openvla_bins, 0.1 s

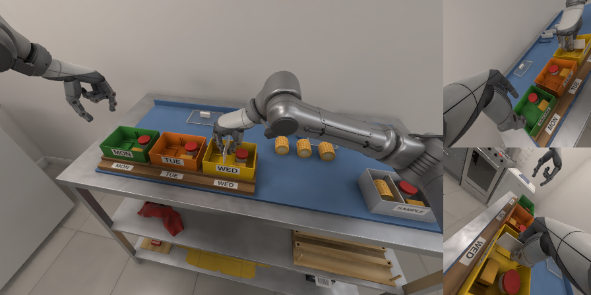R 16 8 577, -4 68 74, -97 -21 14, 0, tips 17 43 134, 26 57 136, 6 59 135, -12 47 60. L -326 -97 514, 0 74 67, -58 55 -60, 28, tips 14 -20 134, 16 -82 135, 7 -47 80, -11 -44 71. Base. Head 0 42. Camera 488, 0 -74 -67

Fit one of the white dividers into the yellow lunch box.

128 129 129 128 128 128 0 128 128 128 128 128 128 128 128 128 128 128 128 128 128 128 128 128 128 69 128 128 128 128 128 128 128 128 128 128 128 128 128 128 128 128 128
